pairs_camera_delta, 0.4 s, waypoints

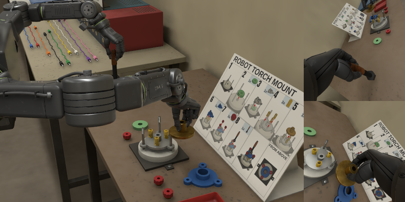R 89 69 1097, 2 89 46, 61 -37 70, 20, tips 13 21 104, 20 55 106, 5 53 105, -8 36 47, -18 35 43. L -148 -175 1492, 2 89 46, -90 -18 39, 15, tips 13 -24 105, 18 -53 106, 3 -50 105, -10 -45 102, -23 -46 92. Base. Camera 715, -2 -89 -46

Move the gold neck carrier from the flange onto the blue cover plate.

R: position x=+47 y=+60 z=-23 rotation rx=-0.1 ry=+0.3 rz=-0.2 grip=-15 thumb thumb_x=+2 thumb_y=+21 thumb_z=-7 index index_x=-2 index_y=-12 index_z=-3 middle middle_x=+0 middle_y=-9 middle_z=-4 ring ring_x=+0 ring_y=+0 ring_z=+0 little little_x=+1 little_y=-1 little_z=+1 | L: position x=+0 y=-1 z=-1 grip=-15 thumb thumb_x=+1 thumb_y=-14 thumb_z=-4 index index_x=-1 index_y=+14 index_z=-5 middle middle_x=+1 middle_y=+1 middle_z=+0 ring ring_x=+0 ring_y=+0 ring_z=+0 little little_x=+0 little_y=+0 little_z=+0 | base forward=+0 left=+0 turn_left=+0.0
